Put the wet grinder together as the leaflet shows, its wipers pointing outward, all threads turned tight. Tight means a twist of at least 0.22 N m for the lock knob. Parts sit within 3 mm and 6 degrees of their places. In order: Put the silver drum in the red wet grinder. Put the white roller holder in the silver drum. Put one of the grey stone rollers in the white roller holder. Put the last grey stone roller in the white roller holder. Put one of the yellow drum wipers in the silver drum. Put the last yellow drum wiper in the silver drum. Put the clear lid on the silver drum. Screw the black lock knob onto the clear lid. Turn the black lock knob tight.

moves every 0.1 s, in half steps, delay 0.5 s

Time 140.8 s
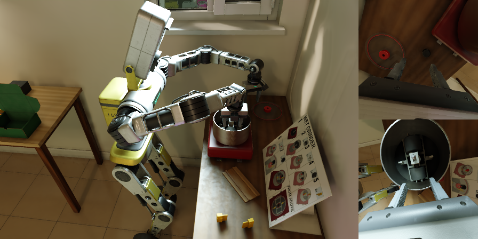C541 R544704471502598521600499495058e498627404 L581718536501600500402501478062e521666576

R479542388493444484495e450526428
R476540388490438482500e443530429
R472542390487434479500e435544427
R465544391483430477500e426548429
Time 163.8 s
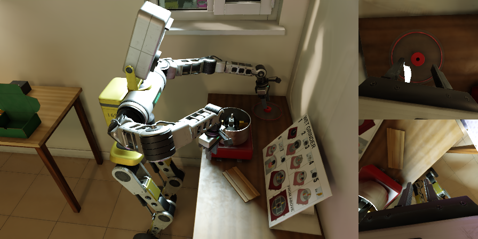C541 R516701427500600500434500425030e474625373 L611741557528595487458500409070e525677567

L504514499
hold
hold
L500500500500500500460
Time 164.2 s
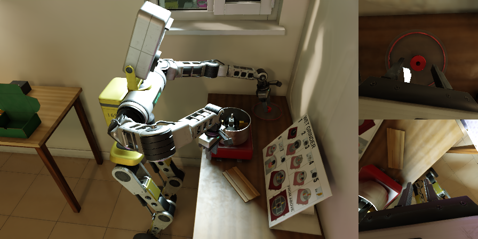C541 R517701427500600500434500425030e474625373 L614748557528595487458500409070e528679558

L500500500500500500460
L500500500500500500460
L500500500500500500490
L500498500500500500490
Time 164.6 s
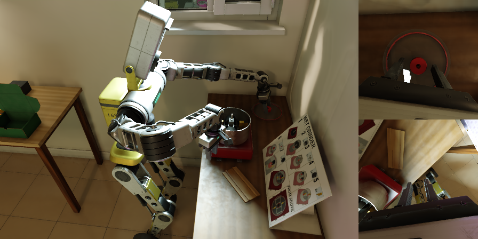C541 R516701427500600500434500425030e474625373 L614749556528595487458500409070e529680554

L500490500500500500490
L500480500
L500470500
L500466500
L499470501
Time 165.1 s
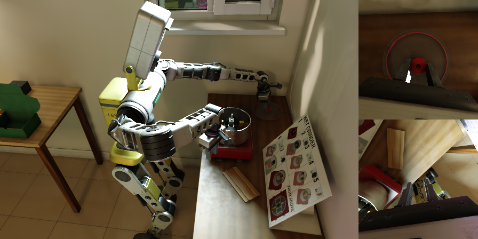C541 R517701427500600500434500425030e474625373 L614749556528595487458500409040e529680554

L497478500
L500486500
hold
hold
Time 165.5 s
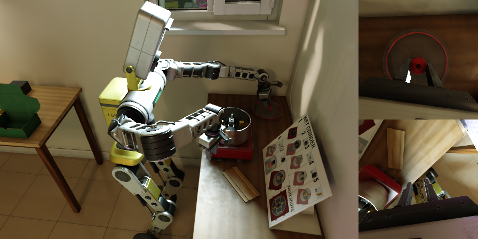C541 R517701427500600500434500425030e474625373 L614746556528595487458500409040e528679558

hold
L491476483500500503500
L482450465501502504500
L467430453504500507500
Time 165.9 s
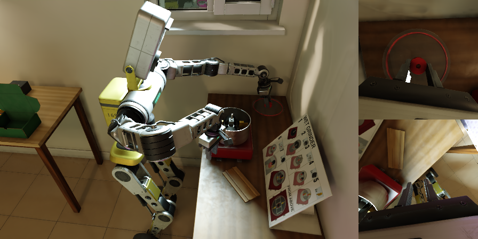C541 R517701427500600500434500425030e474625373 L614741557528595488458500409040e527677562

L456424448504500510500
L449422441504500510500
L445424436504498510500
L443426435503498508500
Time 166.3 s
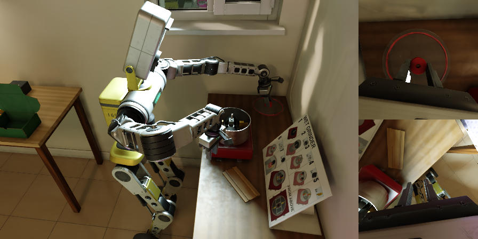C541 R517701427500600500434500425030e474625373 L612735553527596488458500409040e526674566

L445426434501500507500
L445426431501500504500
L442430431501498504500
L439434431
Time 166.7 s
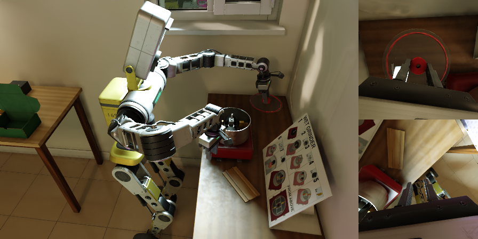C541 R517701427500600500434500425030e474625373 L603721542521597491458501409040e524669571

L436438428497500500500
L431446428497500497500
L425454428497500497500e501476496
L421464429497500494500e503482494
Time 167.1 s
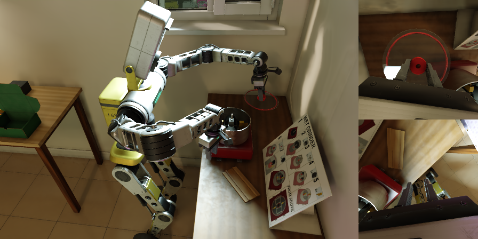C541 R517701427500600500434500425030e474625373 L591705527518598493459501409040e523663573

L415474432496500493500e506488489
L412488435493500493500
L415502438493500493500
L429520449496500493500
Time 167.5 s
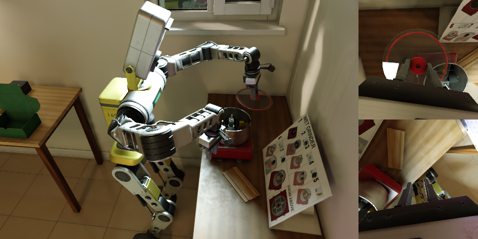C541 R517701427500600500434500425030e474625373 L574691510520598493460501408040e524657572

L446532463
L470536479499500499500
L487532490
L496518499
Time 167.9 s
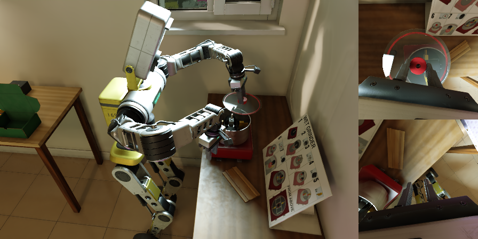C541 R517701427500600500434500425030e474625373 L558688498525596489460500408040e525656571

hold
hold
hold
L501500499
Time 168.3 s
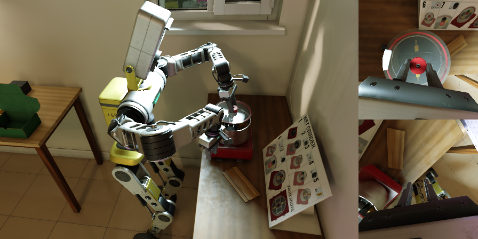C541 R517701427500600500434500425030e474625373 L548695491529595488461501408040e526658568

L501504499499500499500
L501508499
L501510501
L501510501
L500510500
L500510500
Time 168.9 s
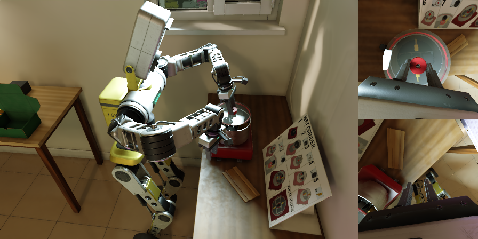C541 R517701427500600500434500425030e474625373 L548696491528595488460500408040e526659568

L500510500
L500510500
L500510500
L500510500
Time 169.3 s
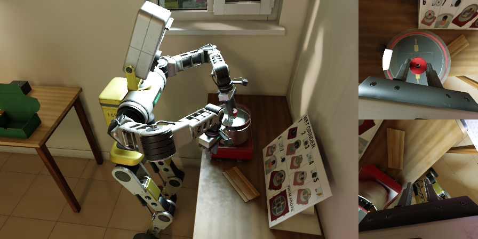C541 R517701427500600500434500425030e474625373 L548698491529595488460500408040e526660568

L500510500
L500510500
L500510500
L499510499
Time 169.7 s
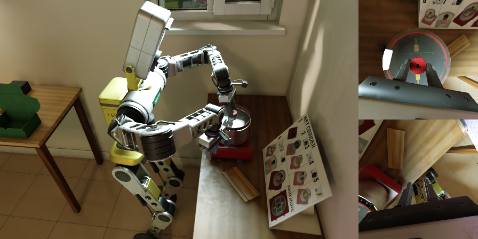C541 R516701427500600500434500425030e474625373 L548701491529595488460500408040e526662569

L499510499
L500508500
L500506500
L500506500
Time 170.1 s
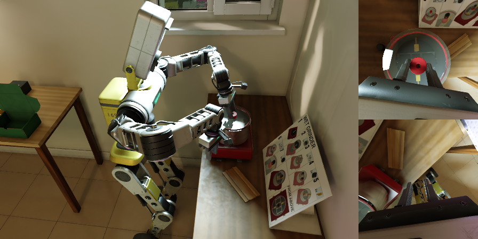C541 R517701427500600500434500425030e474625373 L548703491529595488460500408040e526663569

hold
hold
L500500500
hold
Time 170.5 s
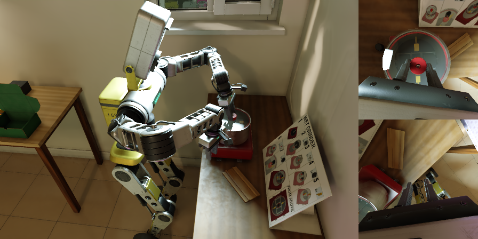C541 R517701427500600500434500425030e474625373 L548705491529595488460500408040e526664569

hold
L500500500500500500500
L500500500500500500520
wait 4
L500486500
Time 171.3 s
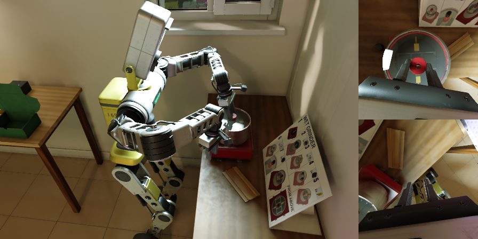C541 R516701427500600500434500425030e474625373 L548706491529595488460501408040e526664569

L501470501499498501500
L511456506497492503500
L525450514497484508500
L547464527497470514500
L567484541496456518500
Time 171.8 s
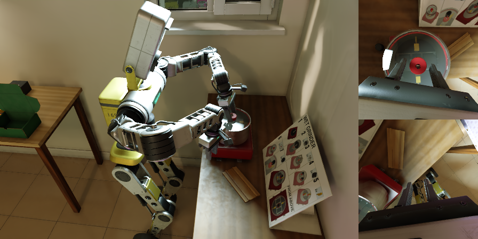C541 R517701427500600500434500425030e474625373 L548705491529595488460500408060e526663569

L576508551494444523500
L578528558494438523503
L569546564497436520500
L555556569500434520500
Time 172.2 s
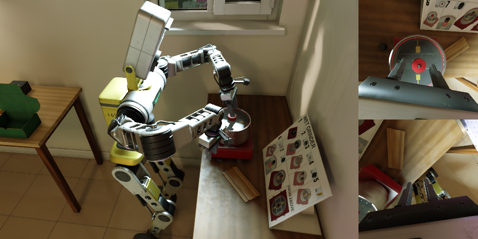C541 R516701427500600500434500425030e474625373 L551697492527596488466498406060e526660569

L538566572501436516500
L520574574501438513500
L501582569503442508500
L492586565503448506500
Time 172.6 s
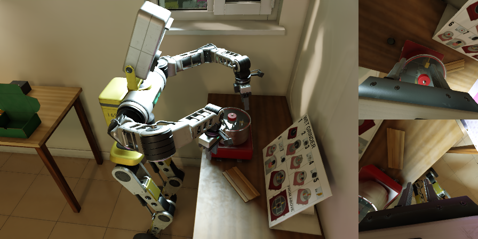C541 R517701427500600500434500425030e474625373 L566698503514599492506491401063e526661569

L486590557501458504500
L483592548503464503500
L484586535501474501500
L489572523500482500500e486518511
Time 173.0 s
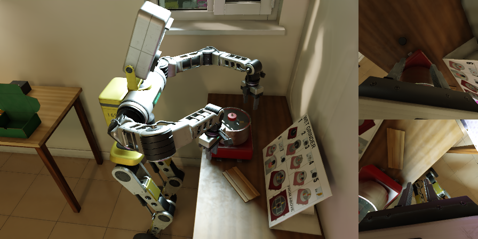C541 R517701427500600500434500425030e474625373 L575712518504600497553495416063e524666572

L494544511e497504503
L497516503
L500500500500500500500
hold
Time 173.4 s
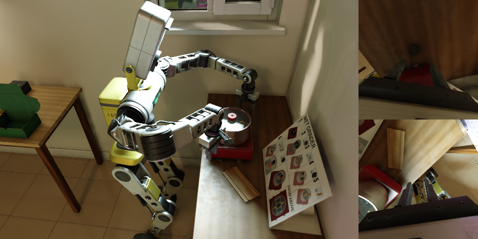C541 R517701427500600500434500425030e474625373 L572732531500600499579499439063e518673579

hold
L500508500
L501520501
L500532503
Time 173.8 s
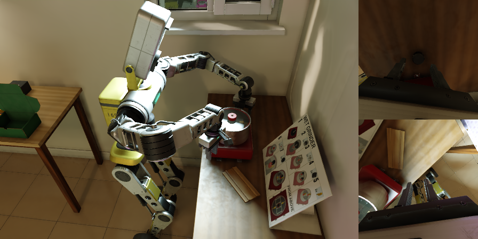C541 R516701427500600500434500425030e474625373 L571742534500600500584500446063e516675580

L501538501
L501536501
L500530500
L500516500
L500506500
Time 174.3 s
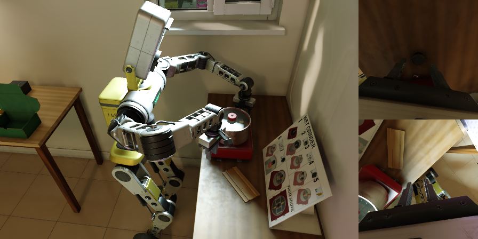C541 R516701427500600500434500425030e474625373 L571745535500600500584500446063e516676580

hold
L500500500500500500460
L500500500500500500460
L500500500500500500460
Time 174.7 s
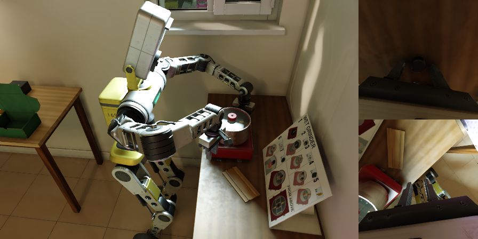C541 R517701427500600500434500425030e474625373 L571752535500600500584500446063e517679579

L500500500500500500490
L500498500500500500490
L500492500500500500490
L500482500
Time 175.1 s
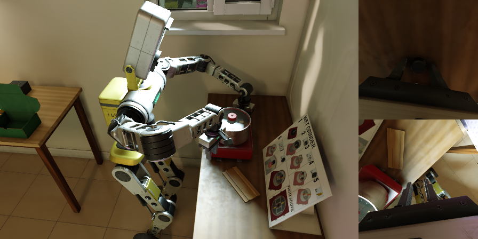C541 R517701427500600500434500425030e474625373 L571752535500600500584500446042e517679579

L500474500
L500468500
L500470500
L500474500
L500484500
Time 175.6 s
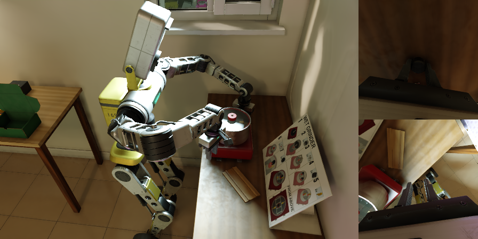C541 R517701427500600500434500425030e474625373 L571752535500600500584500445035e516678579

hold
hold
L501472490500496500500
L503442480500492500500
